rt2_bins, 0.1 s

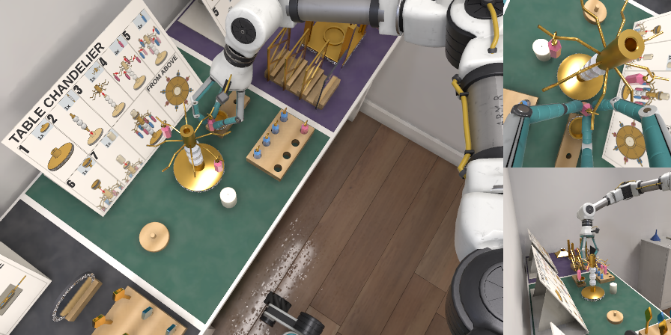R 544 -376 154, 17 33 -93, 97 -24 9, 14, tips 0 -13 199, 13 7 199, -11 6 199. Base. Camera 227 -51 1078, 19 -28 -94, -84 -54 -1

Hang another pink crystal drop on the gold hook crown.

0 128 128 128 128 128 128 233 128 127 128 129 129 128 127 129 128 128 128 128
